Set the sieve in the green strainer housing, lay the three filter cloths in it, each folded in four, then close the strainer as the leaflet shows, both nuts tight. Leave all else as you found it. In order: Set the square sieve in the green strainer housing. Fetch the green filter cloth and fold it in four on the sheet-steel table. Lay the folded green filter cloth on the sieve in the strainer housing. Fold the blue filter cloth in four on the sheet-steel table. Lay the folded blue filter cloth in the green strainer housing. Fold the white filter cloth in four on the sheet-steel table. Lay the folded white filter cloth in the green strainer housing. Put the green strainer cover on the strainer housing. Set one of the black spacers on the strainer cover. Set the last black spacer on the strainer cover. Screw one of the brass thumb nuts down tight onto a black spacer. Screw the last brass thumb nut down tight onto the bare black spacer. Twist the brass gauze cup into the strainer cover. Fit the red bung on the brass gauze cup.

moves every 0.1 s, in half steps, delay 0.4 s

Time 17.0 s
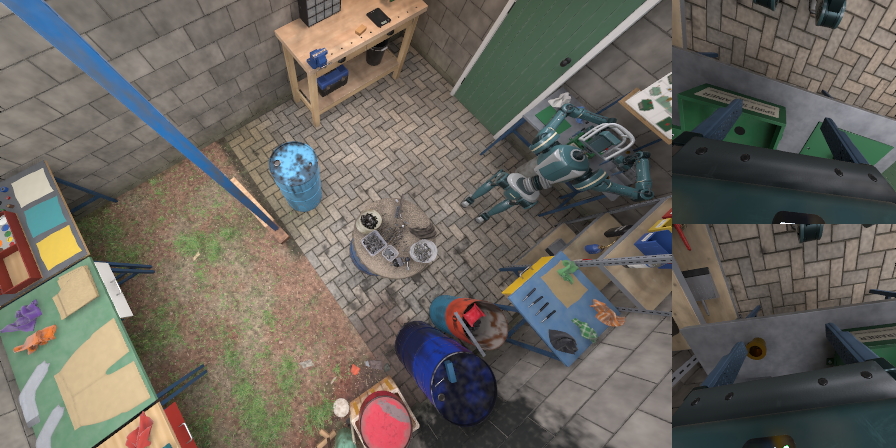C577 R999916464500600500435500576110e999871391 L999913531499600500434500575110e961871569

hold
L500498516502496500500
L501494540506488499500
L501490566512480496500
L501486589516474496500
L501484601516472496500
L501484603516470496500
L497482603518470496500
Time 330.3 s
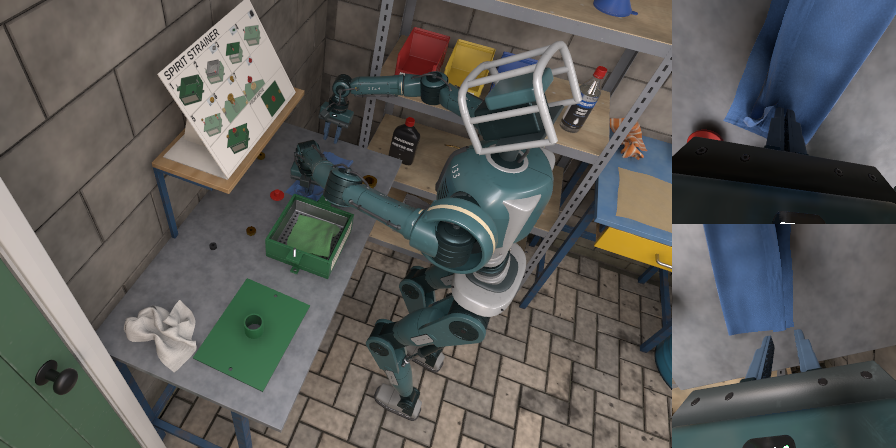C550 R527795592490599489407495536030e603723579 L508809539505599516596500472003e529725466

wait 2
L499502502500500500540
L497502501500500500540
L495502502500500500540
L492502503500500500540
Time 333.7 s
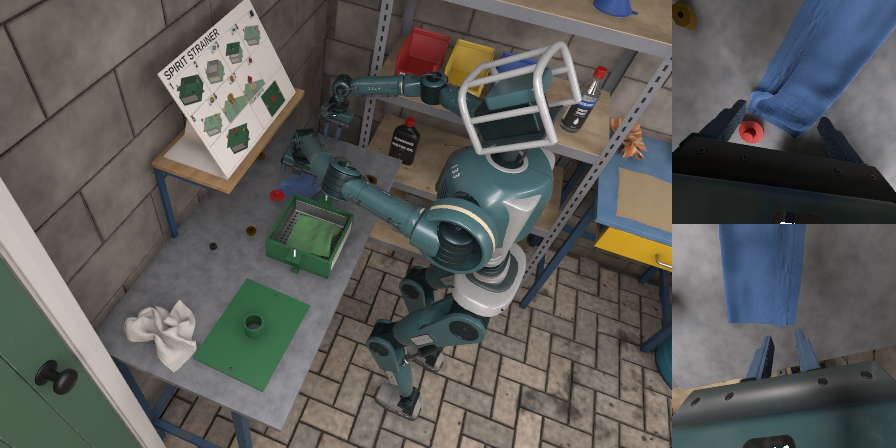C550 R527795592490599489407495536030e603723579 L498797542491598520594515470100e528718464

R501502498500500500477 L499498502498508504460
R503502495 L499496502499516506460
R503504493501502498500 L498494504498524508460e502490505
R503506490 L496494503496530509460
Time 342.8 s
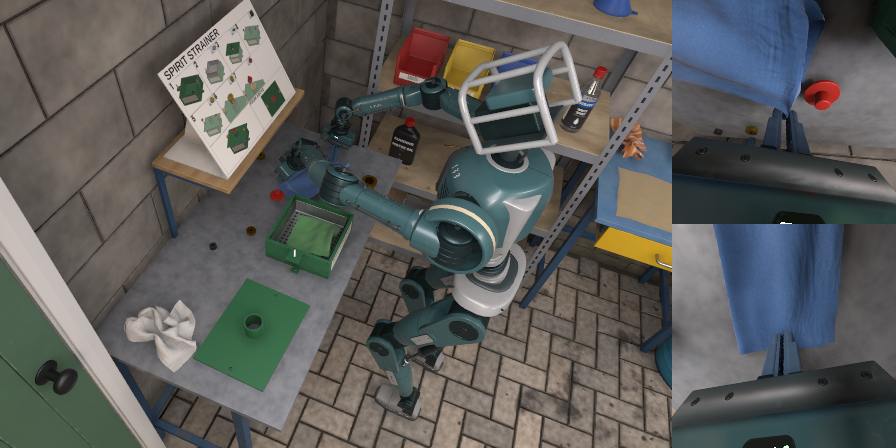C550 R531810582492599492410496544003e604728579 L483799543463588529438500422008e526721462

L497498496
hold
L500500500
hold
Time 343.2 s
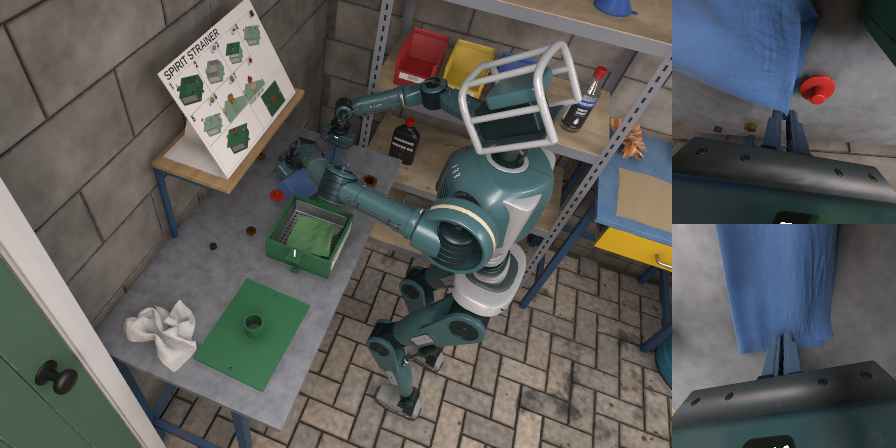C550 R531810582492599492410496544003e604728579 L483797542463588529437500422008e525718461

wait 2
L496506503
L494512504
L490518506
L489522508
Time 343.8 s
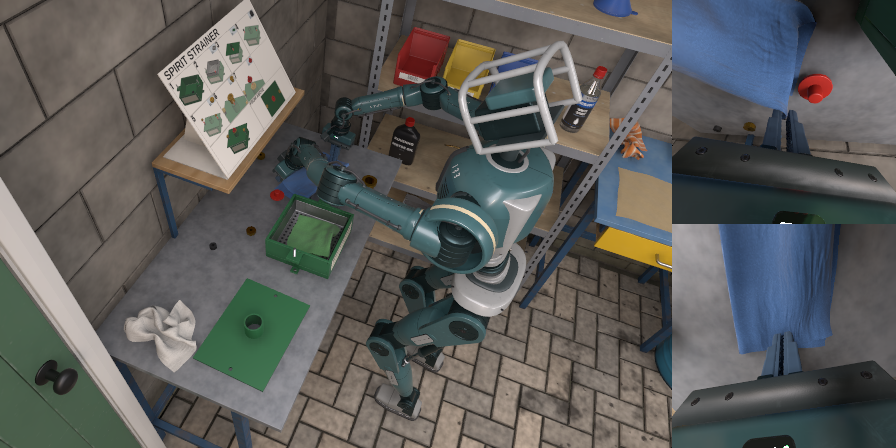C550 R531810582492599492410496544003e604728579 L482797541463588529437500422008e525718460

L490524506
L491524505
L494522504
L496520503
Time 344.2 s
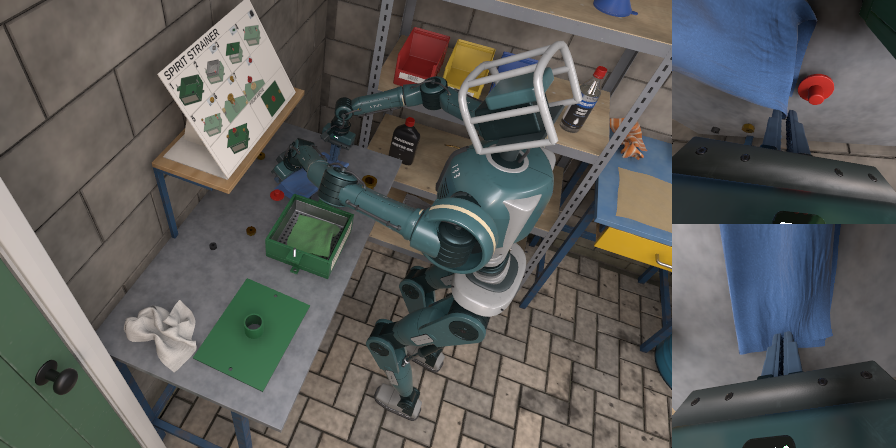C550 R531810582492599492410496544003e604728579 L481799542463588529437500422008e526721462

L496516503
L496512503
hold
hold
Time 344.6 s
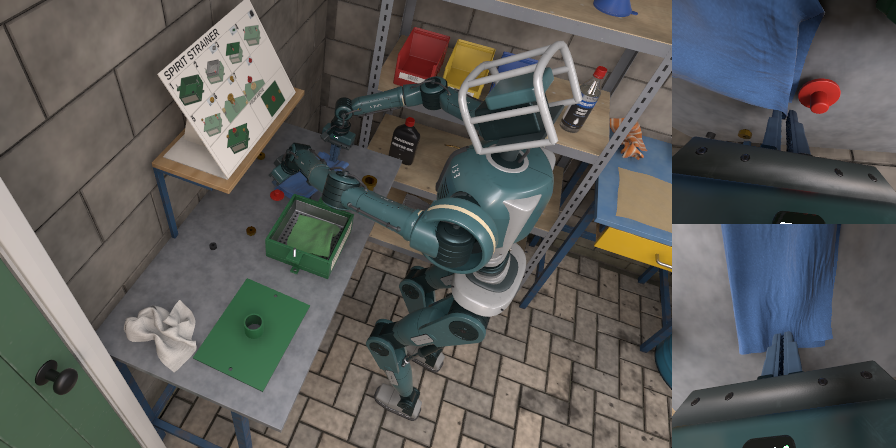C550 R531810582492599492410496544003e604728579 L479804543463588529437500422008e528726464

hold
L500500500500500500516
hold
hold
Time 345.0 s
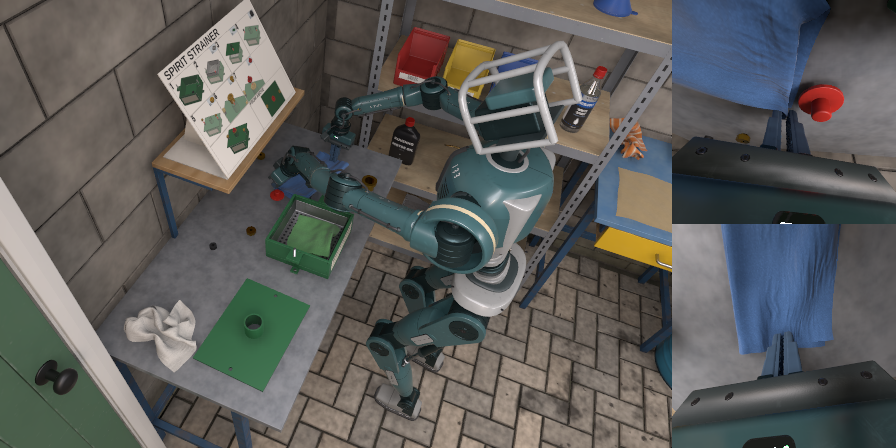C550 R531810582492599492410496544003e604728579 L479807543463588529437500422008e530729465

hold
hold
hold
hold
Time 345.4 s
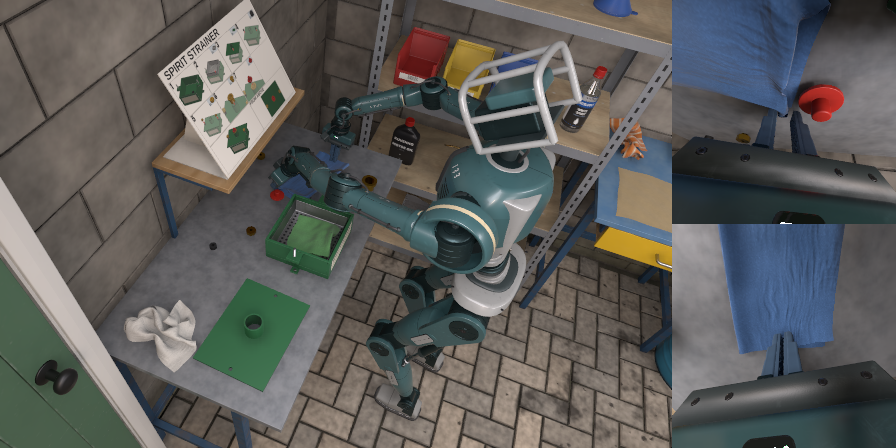C550 R531810582492599492410496544003e604728579 L479807543463588529437500422024e530729465

hold
R501492498 L496486503
R501478498 L496468503
R498462499 L509450495
R495454496 L520440485e470432474
R491454491 L522444482
R490462488 L523452485
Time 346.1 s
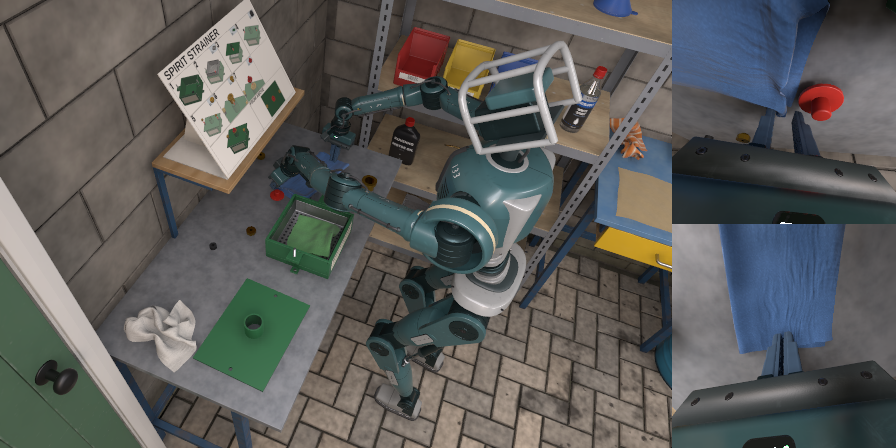C550 R531810582492599492410497544003e604727580 L479806543463588529437500422024e529728465

R487472489 L519464489
R491480491 L512474493
L506486496
hold
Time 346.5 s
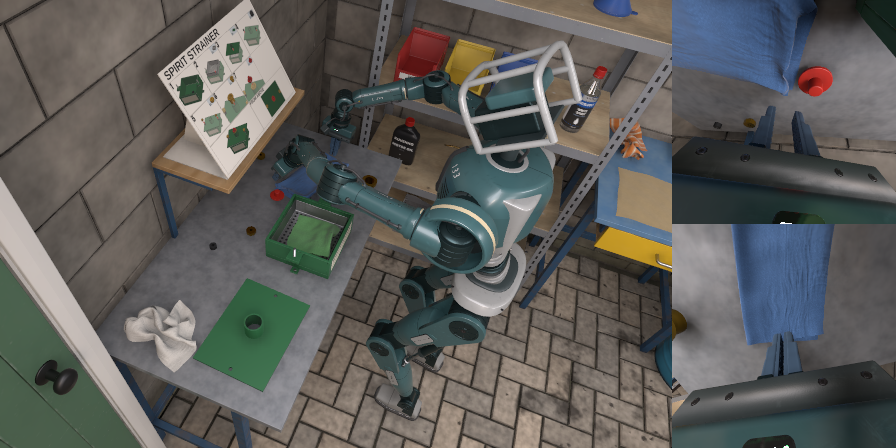C550 R530800581492599492410496544003e605723581 L482794542463588530437500422024e524716460

R500500500
hold
R500500500500498500540 L502498496500500500508
R497500496501492498540 L510484485
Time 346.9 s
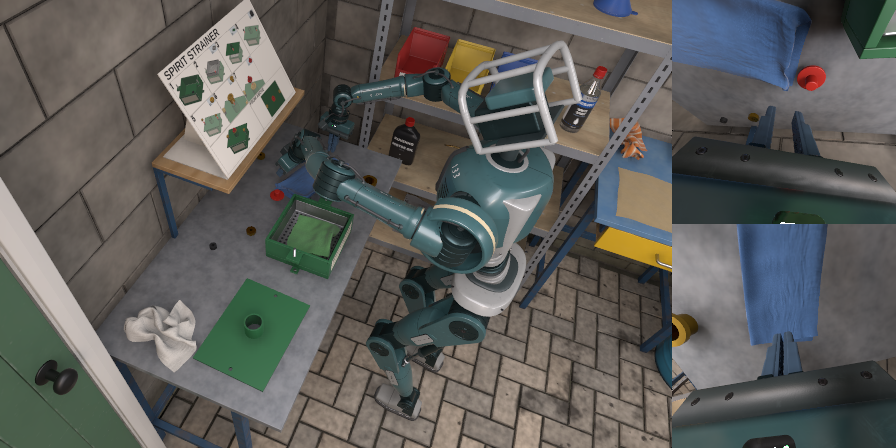C550 R528795579492599492410496544003e604720581 L485787540463588529437500422024e523710456

R495500493503484499540 L518466468
R492498489504476500540 L523450449
R491498487505470498539 L521440430e484432432
R489498486505466498500 L511442418e486434418
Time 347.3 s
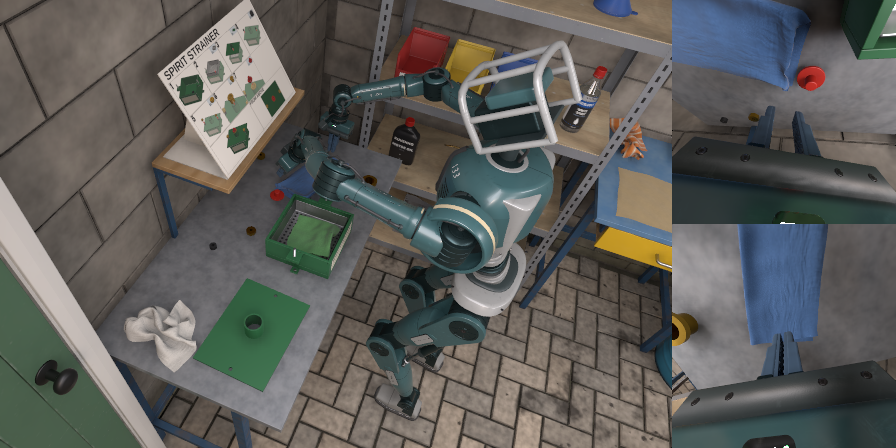C550 R528795580492599492410497543008e604720581 L485787539463588529437500422030e522710456

R489498486504466497500 L500448413e488448414
R489498486504468497500 L493450410
R489500486505468498500 L491452409
R491498487505466498500 L487456407497500501500
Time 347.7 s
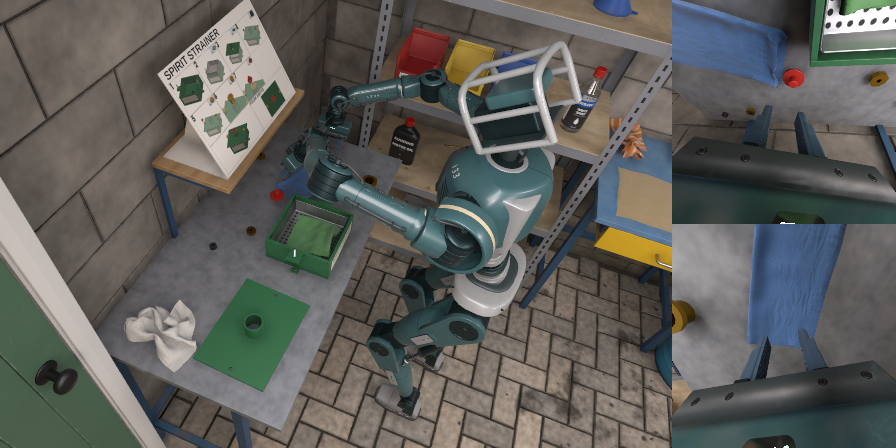C550 R526795577495600494403497524044e601720578 L490775527463588530437500422032e519698445

R488498488505466498500 L482464405e501498401
R488498488505468498500 L476482404493500501500e502512408
R489500486504468497500 L470498401490500502500
R489502486503468499500 L468504402490498502500e508528415
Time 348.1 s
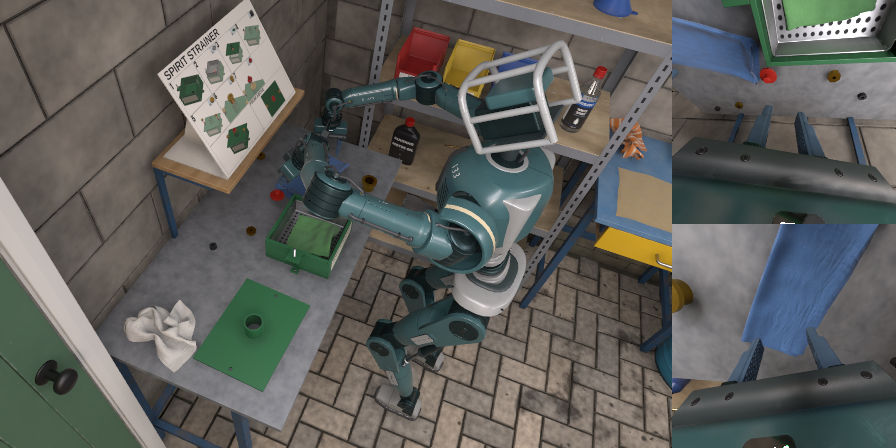C550 R523795574498600496400498498060e597720575 L489764507463588530437500422032e517688424

R488506483503468499500 L467506399490498502500
R485510480502466501500 L466508401490498502500
R485514480500466500500 L465506403490500502500e521536426
R485516480500468500500 L466506401490500502500e525534430
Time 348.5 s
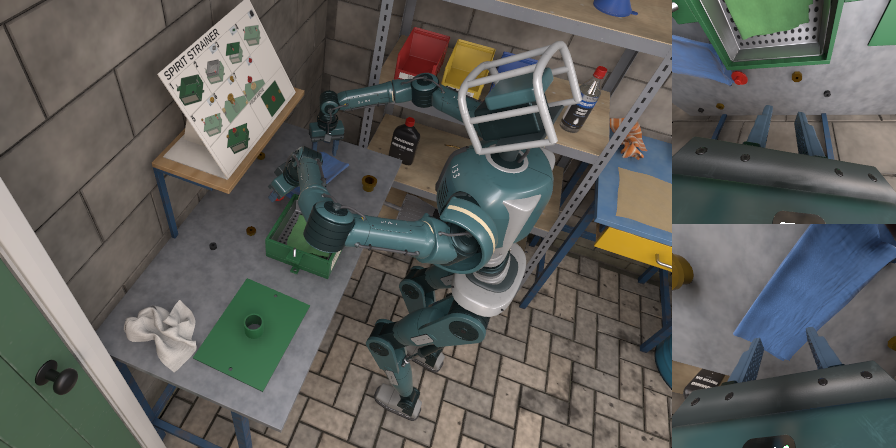C550 R521794571500600499404500473060e594721572 L484761485462589525437495422032e518689403

R484516479500468500500 L467508399489498504500
R484516479500466500500 L468506402489498504500
R484516479500466500500 L467506404492498503500
R485524480502470501500 L469506409492498503500
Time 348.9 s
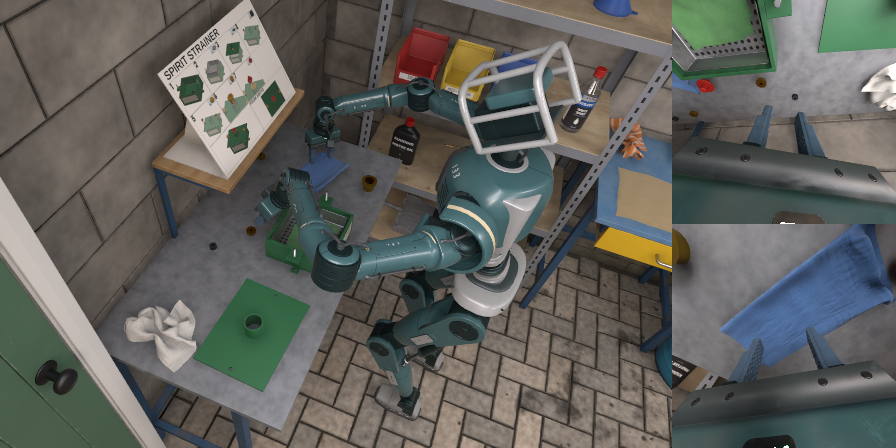C550 R518796567500600500412500452060e590722568 L477762466461590519438490422032e522696385

R488534483502476501500 L472506420492500503500
R494540490500486500500 L479504439493500501500
R499536497500494500500 L485504457
R500524500 L493502479497498501500
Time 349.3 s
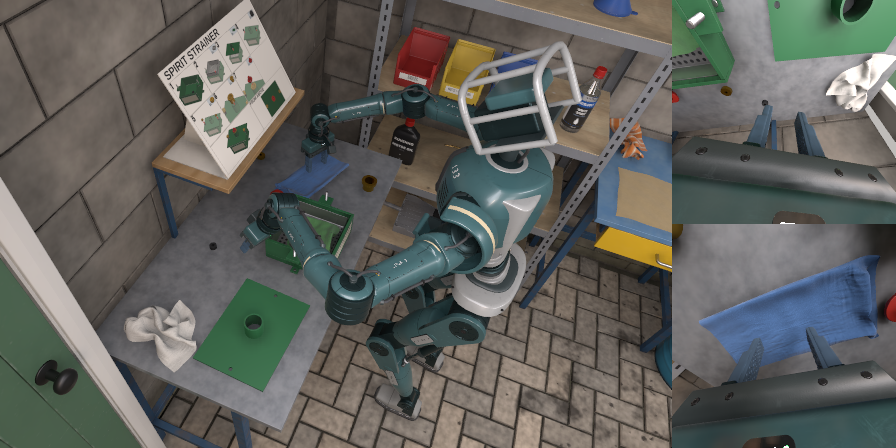C550 R514801562501600500430500429060e587725563 L470764441459590512439483423032e530703372

L499500493
hold
hold
hold
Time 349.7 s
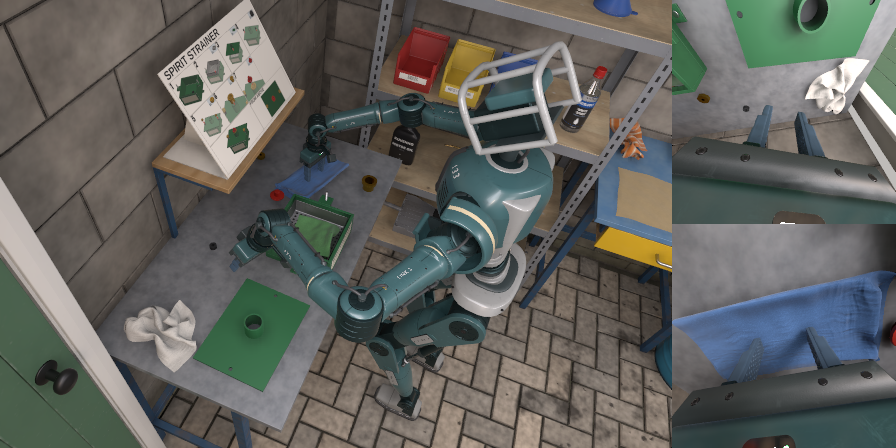C550 R513809560501600500437501422060e584730558 L466765428458591508439479423032e534707365

R500502500
R500506500
R500508500
R500508500
R500508500
R500508500
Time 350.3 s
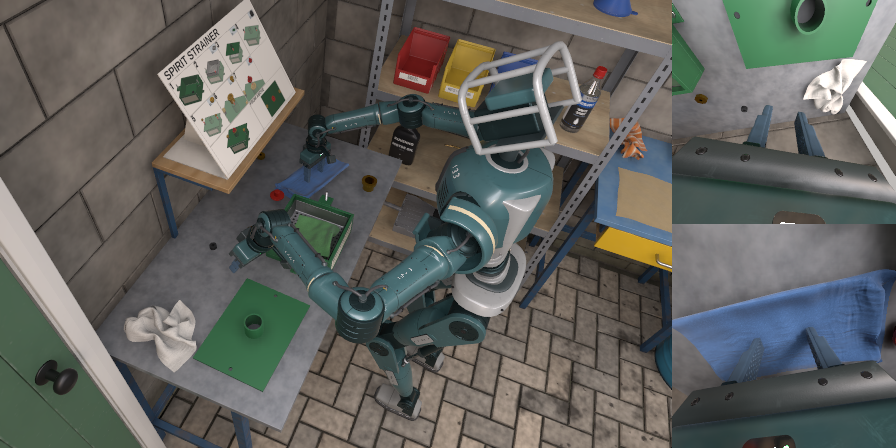C550 R513809560500600501437501422060e584731558 L466765428458590508440478423032e535707365

R500510500
hold
hold
R502508501500500500497
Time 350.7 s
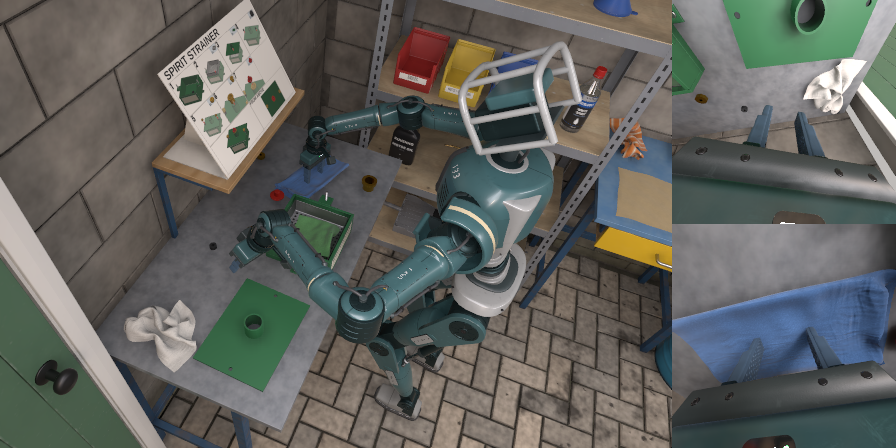C550 R513810560500600501437501422060e584732557 L466765428458590508440478423032e535707365

hold
hold
R502508501498500499497
hold
R501508498500500500497
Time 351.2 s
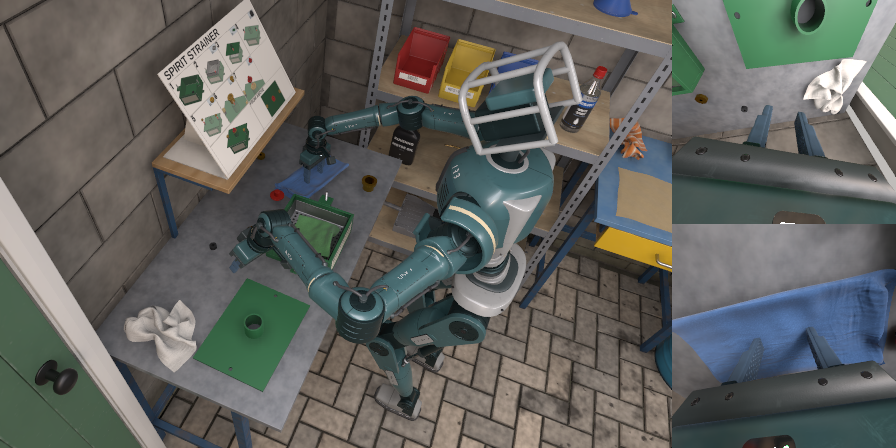C550 R513810560500600501437500422060e584732557 L466765428458590508440478423032e535707365

hold
R502508501500500500497
hold
R502508501498502499497
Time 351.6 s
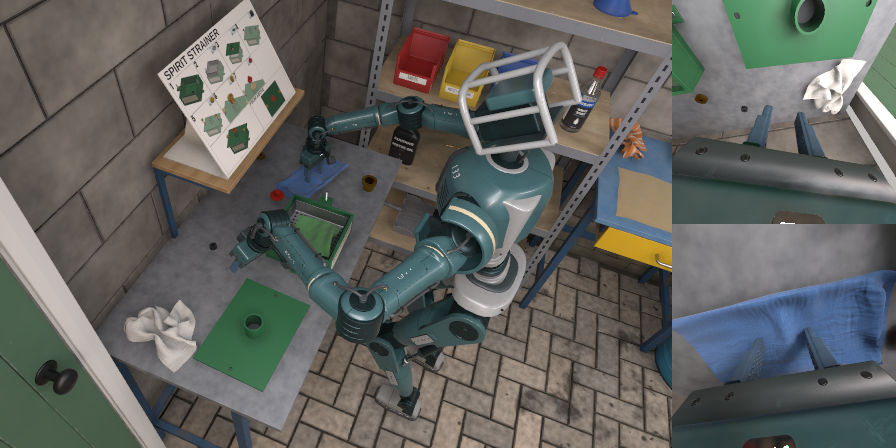C550 R513810560500600500437500422055e584732557 L466765428458590508440478423032e535707365

hold
R500508500500500500497
hold
R503508499500500500497
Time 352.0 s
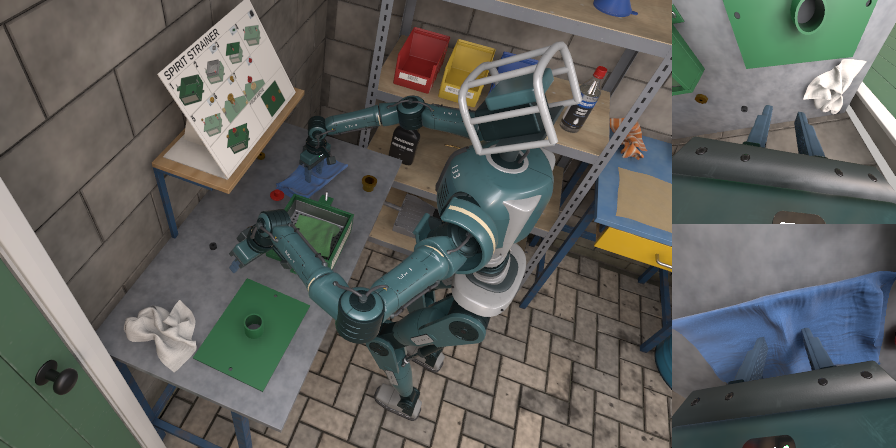C550 R513810560500600501437500422049e584732557 L466765428458590508440478423032e535707365

hold
R502508501500500500497
hold
R502508501498500499497
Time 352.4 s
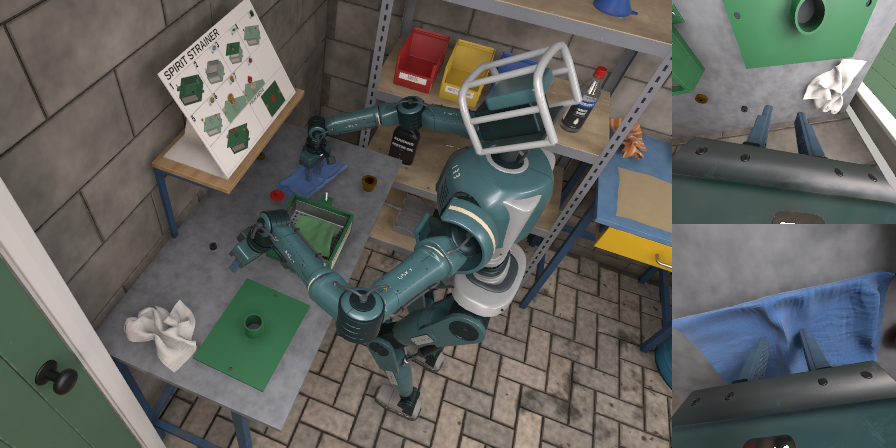C550 R513810560500600500437500422043e584732557 L466765428458590508440478423032e535707365

hold
R500508500500500500497
hold
R501508498500500500497
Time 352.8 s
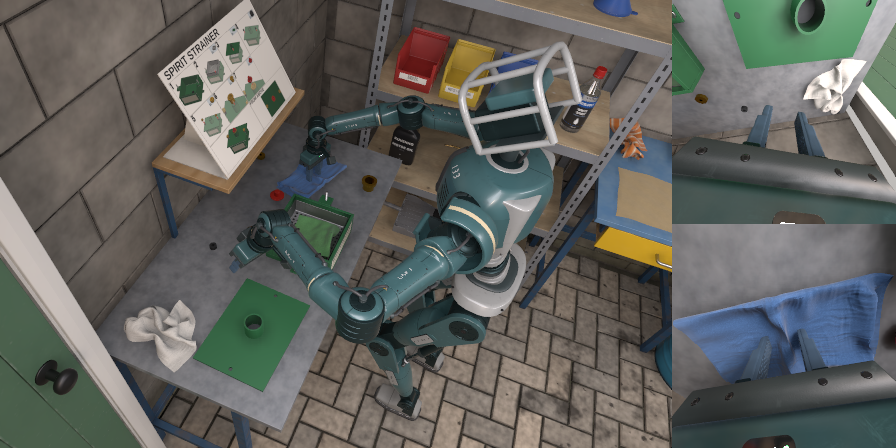C550 R513810560500600501437500422038e584732557 L466765428458590508440478423032e535707365

hold
R502508501498500499497
hold
R503510499500500500497
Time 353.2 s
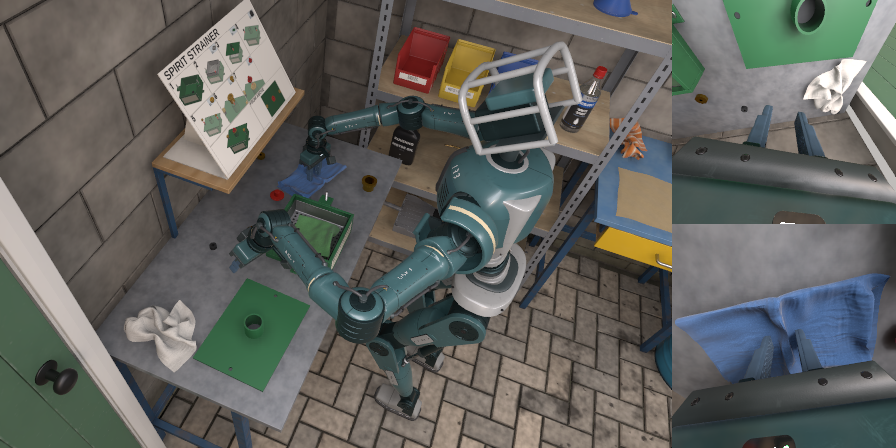C550 R513810560500600500437500422032e584732557 L466765428458590508440478423032e535707365

hold
R502508501500500500497
hold
R502508501500502500497
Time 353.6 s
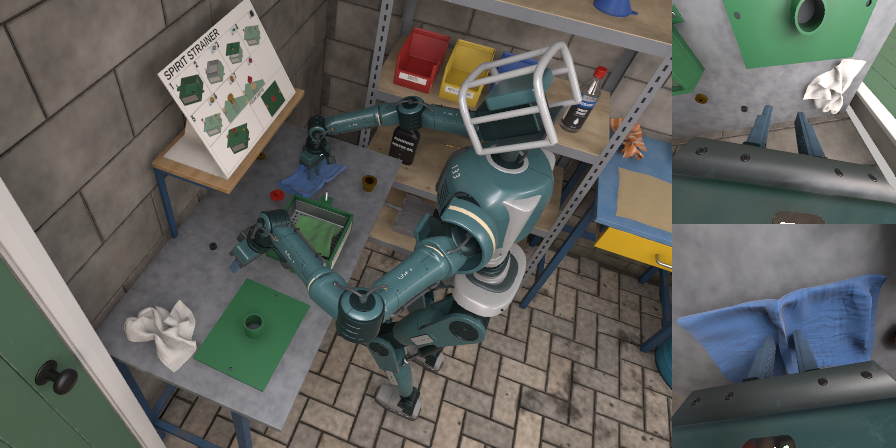C550 R513810560500600500437500422027e584732557 L466765428458590508440478423032e535707365

hold
R500508500498500499497
hold
R503508499500500500497
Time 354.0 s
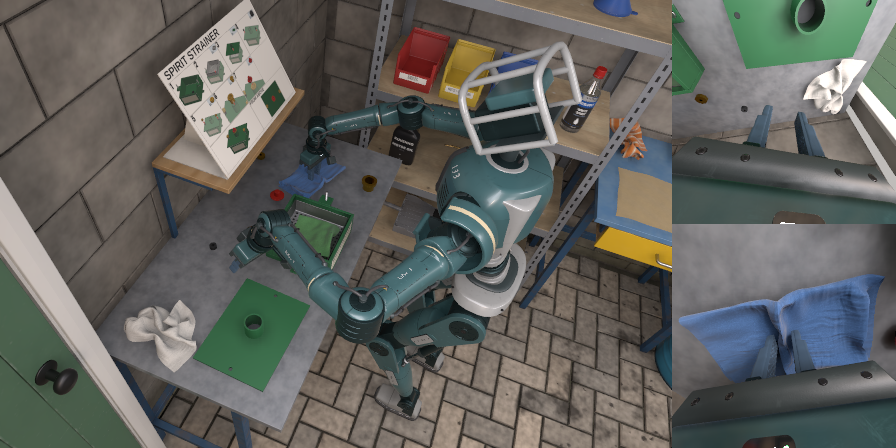C550 R513810560500600500437500422022e584732557 L466765428458590508440478423032e535707365

hold
R502508501501500498497
hold
R502510501500500500497
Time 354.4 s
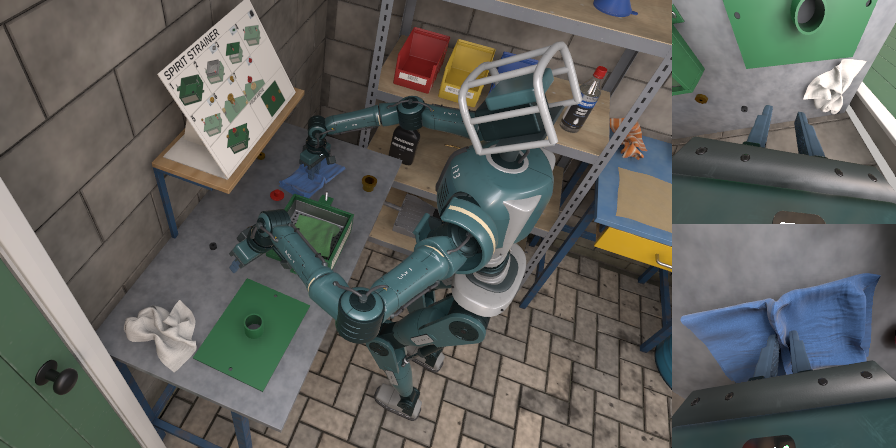C550 R513810560500600500437500422016e584732557 L466765428458590508440478423032e535707365

hold
R504508502498500499497
hold
hold
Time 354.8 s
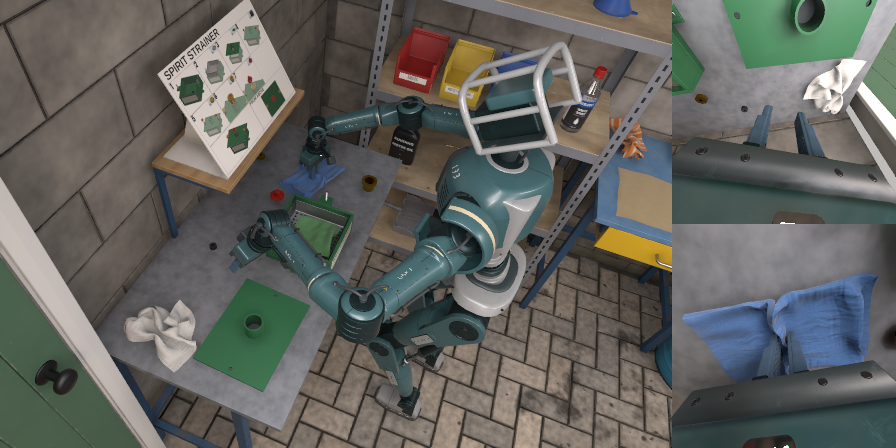C550 R513810560500600501437500422011e584732557 L466765428458590508440478423032e535707365

hold
hold
R504494502501502498500
R504478500
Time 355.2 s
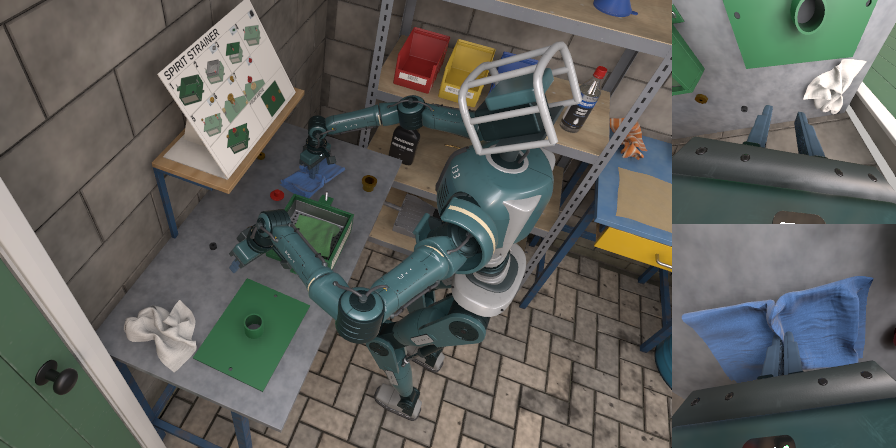C550 R513810560500600500437500422003e584732557 L466765428458590508440478423032e535707365

R503456499
R504442500
R504438500
R505440498
R506440496
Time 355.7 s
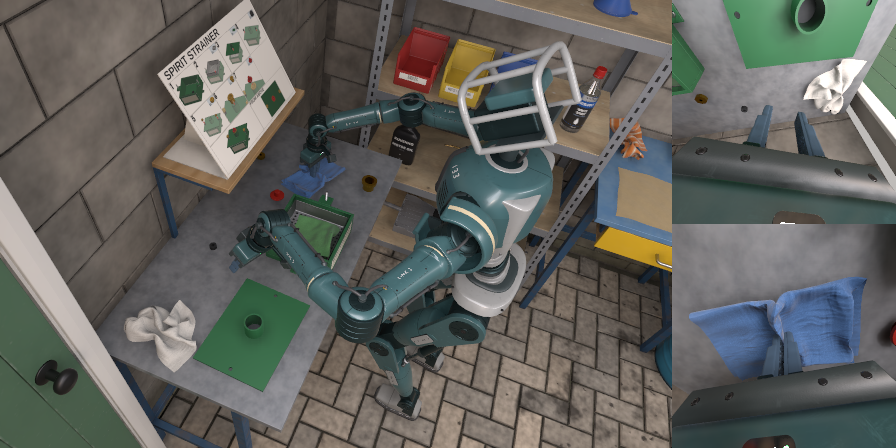C550 R514807560500600500437500423003e585730559 L466765428458590508440478423032e535707365

R506438496
R507440495
R509440495
R509446495
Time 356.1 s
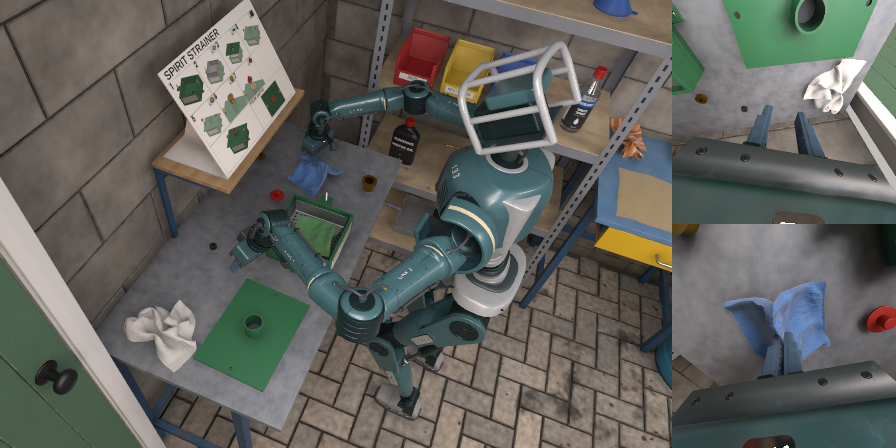C550 R515793560500600500437500423003e587722564 L466765428458590508440478423032e535707365

R509452495
R506462496
R504474497
R501488498
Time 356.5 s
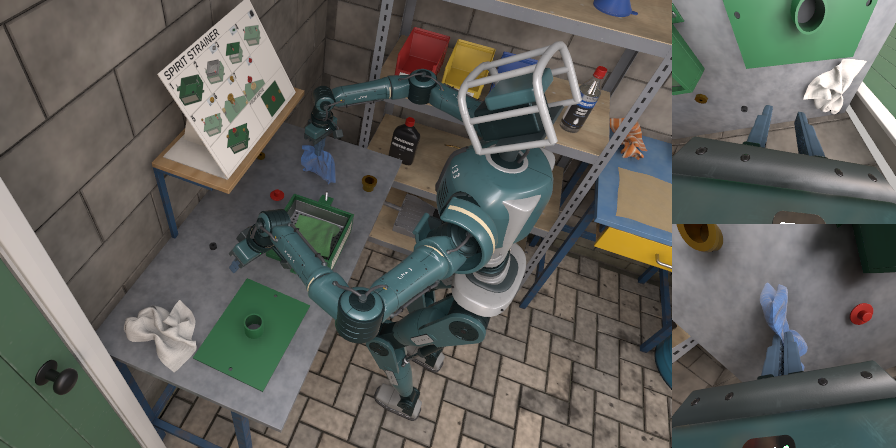C550 R516780559500600500437500423003e589715568 L466765428458590508440478423032e535707365

hold
R500500500
hold
hold
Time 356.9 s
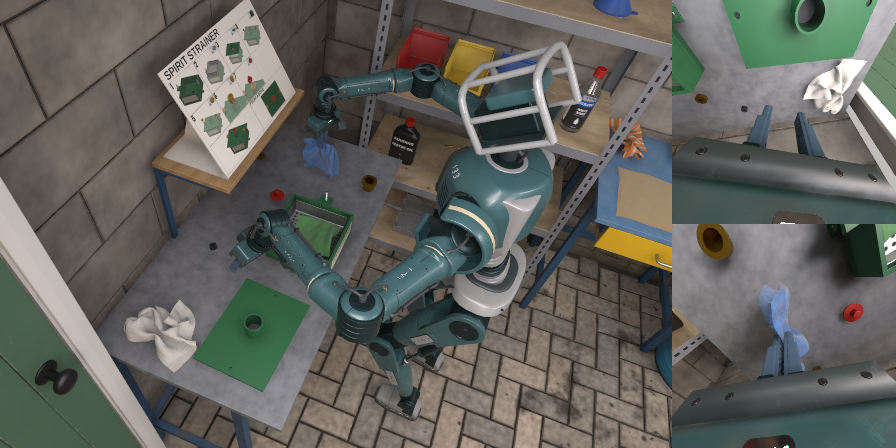C550 R517772558500600500437500423003e591710569 L466765428458590508440478423032e535707365

hold
hold
hold
hold
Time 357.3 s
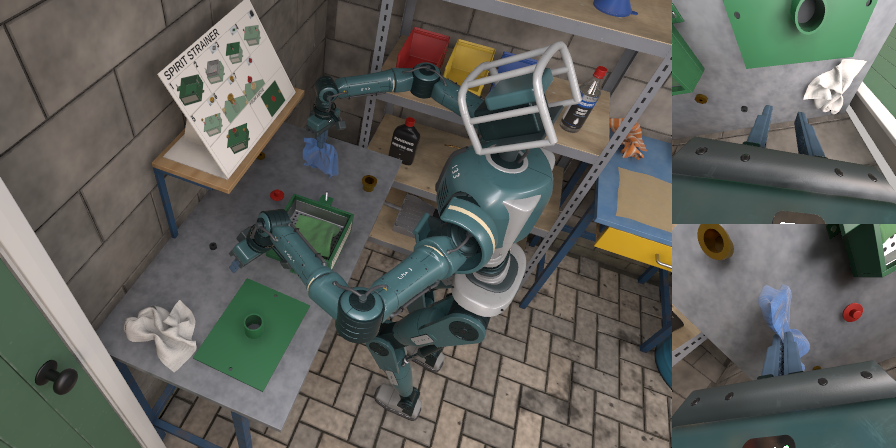C550 R517772558500600500437500423003e591710569 L466765428458590508440478423032e535707365

hold
hold
hold
hold
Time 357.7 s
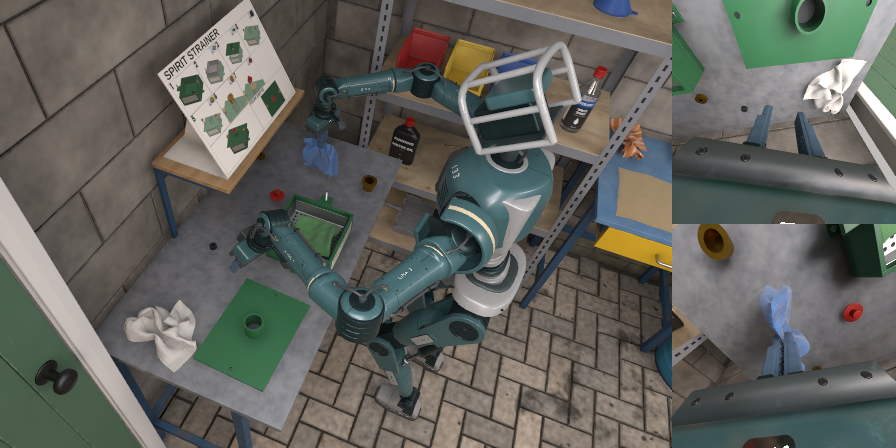C550 R517772558500600500437500423003e591710569 L466765428458590508440478423032e535707365

hold
hold
R503482490502506501500
R504462482503514504500
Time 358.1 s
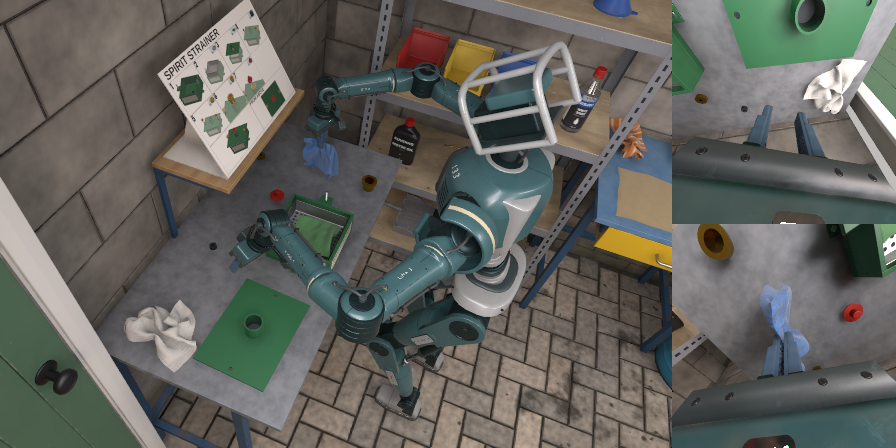C550 R517772558500600500437500423003e591710569 L466765428458590508440478423032e535707365

R507442472501522507500 L500500500
R508432466500526509500
R505432462502528510500
R504438460502528510500
R499452455500528509500e500466491
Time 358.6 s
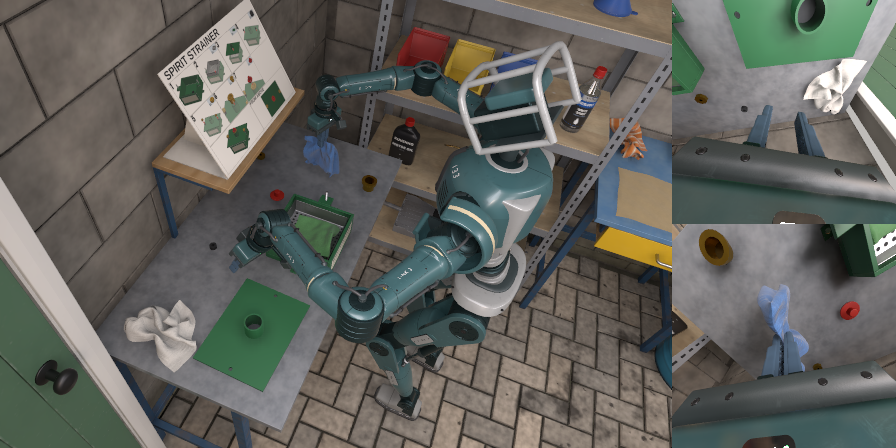C550 R518768556499600501433500426003e592708569 L466765428458590508440478423032e535707365

R492470452498530508500e491470482
R486488446497530507500e485486480
R481496444497528507500
R481498444497528507500
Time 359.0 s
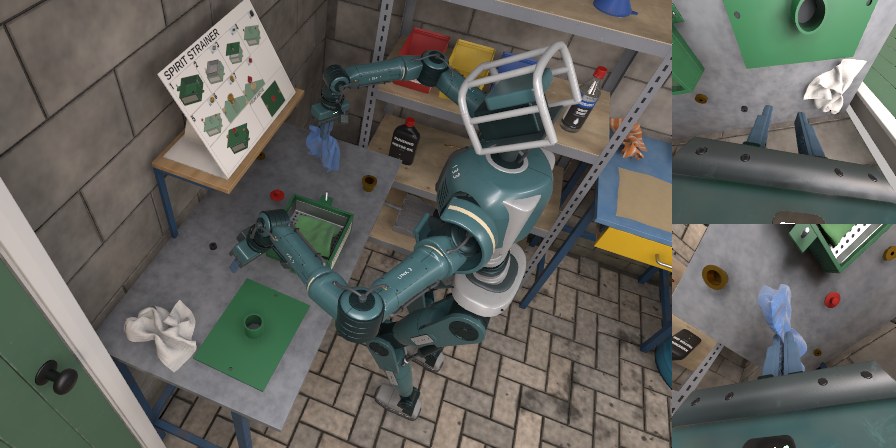C550 R519755549493600503420496440003e594699570 L466765428458590508440478423032e535707365

R481498444497528507500
R481498444496528509500
R480498446496528509500
R481498447498530508500
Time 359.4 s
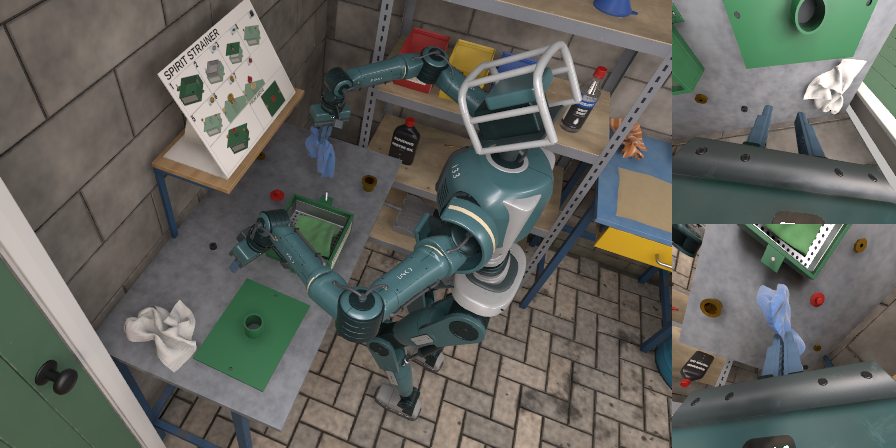C550 R516750536487599504408489461003e591695566 L466765428458590508440478423032e535706365

R481498447498530508500
R482500445497528507500
R482500445496528509500
R481502444496528509500
